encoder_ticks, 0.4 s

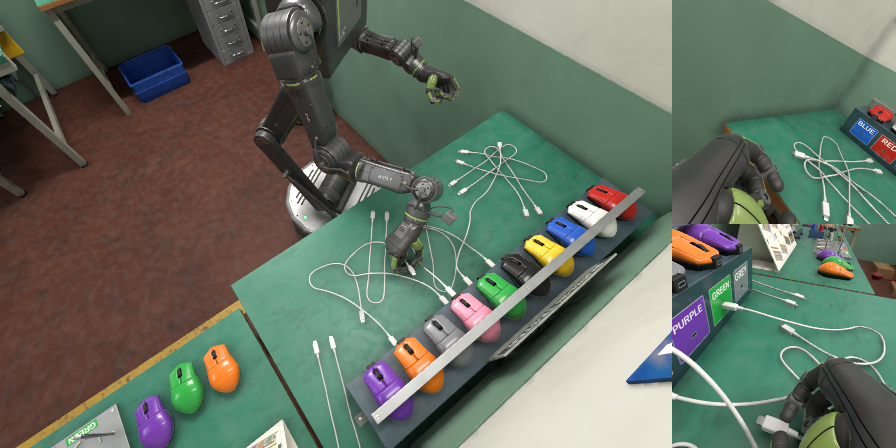R joints 20 12 8 82 -37 -95 120, 474 -483 14, 39 -29 -87, -60 -80 0, 2, tips 19 33 107, 19 56 109, 7 44 64, -10 41 57, -22 41 52. L joints -18 16 -24 128 -15 -40 95, 403 72 95, 50 -72 -47, -82 -57 0, 10, tips 17 -29 106, 17 -65 108, 6 -43 74, -10 -40 66, -21 -39 59. Torso joints 458. Base. Camera 468 -837 855, -24 42 -87, 91 41 -5
2271,2181,2134,2982,1627,964,3412,2,19,33,107,19,56,109,7,44,64,-10,41,57,-22,41,52,1843,2233,1777,3506,1882,1594,3128,10,17,-29,106,17,-65,108,6,-43,74,-10,-40,66,-21,-39,59,458,0,0,2048

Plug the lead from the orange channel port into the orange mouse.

2217,2250,2202,3113,1695,947,3298,0,18,40,104,20,47,105,7,45,63,-10,43,56,-22,42,50,1843,2233,1777,3505,1882,1595,3128,10,17,-29,106,17,-65,108,6,-44,74,-10,-40,66,-21,-39,59,458,0,0,2048
